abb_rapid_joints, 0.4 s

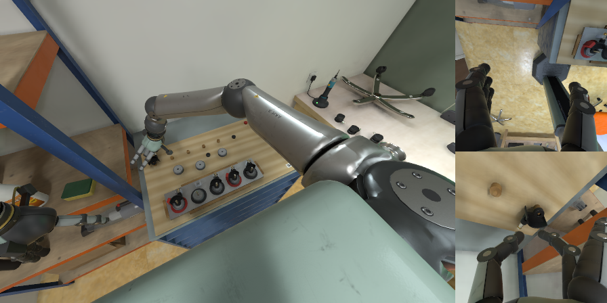R joints 84 2 -104 60 -49 0 23, 663 110 944, 24 35 -91, -61 78 14, 22, tips 0 -21 145, 23 101 131, 0 19 147, -23 101 131. L joints 138 68 -129 142 -81 15 -111, 348 314 1105, 0 0 -100, 0 -100 0, 126, tips 0 76 145, 23 -74 147, 0 -74 147, -23 -74 147. Torso joints 832. Base. Camera 122 -29 1549, 52 -26 -81, -43 -90 0
T_ROB_R: MoveAbsJ [83.8,1.7,-104.4,59.8,-49.0,-0.1,23.0], vmax, fine, tool0;
T_ROB_R: g_MoveTo 22.1;
T_ROB_R: Set_thumb [0.0,-20.7,144.8];
T_ROB_R: Set_index [23.0,100.8,130.8];
T_ROB_R: Set_middle [0.0,19.1,146.8];
T_ROB_R: Set_ring [-23.0,100.9,130.8];
T_ROB_L: MoveAbsJ [137.9,68.0,-128.7,141.9,-81.4,15.2,-110.8], vmax, fine, tool0;
T_ROB_L: g_MoveTo 126.1;
T_ROB_L: Set_thumb [0.0,75.7,144.9];
T_ROB_L: Set_index [23.0,-74.1,146.5];
T_ROB_L: Set_middle [0.0,-74.1,146.5];
T_ROB_L: Set_ring [-23.0,-74.1,146.5];
Set_torso [832.3];
Set_base [0.0,0.0,0.0];

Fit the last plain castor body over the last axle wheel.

T_ROB_R: MoveAbsJ [83.0,1.2,-105.0,58.8,-48.2,-0.6,22.4], vmax, fine, tool0;
T_ROB_R: g_MoveTo 17.5;
T_ROB_R: Set_thumb [0.0,-17.7,144.8];
T_ROB_R: Set_index [23.0,103.1,128.6];
T_ROB_R: Set_middle [0.0,15.1,146.8];
T_ROB_R: Set_ring [-23.0,103.2,128.5];
T_ROB_L: MoveAbsJ [137.9,68.0,-128.7,141.8,-81.4,15.2,-110.9], vmax, fine, tool0;
